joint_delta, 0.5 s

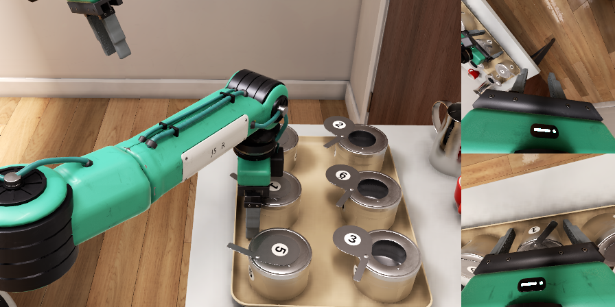R joints 87 76 -94 85 90 -83 55, 559 -596 19, 0 0 -100, 72 70 0, 104. L joints 96 -15 -78 71 85 -83 82, 527 -297 203, 14 -31 -94, 9 95 -30, 43. Torso joints 517. Camera 74 -1050 663, 54 56 -63, 72 -69 0

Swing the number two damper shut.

R492543506617488501574500 L500501500501500500501500
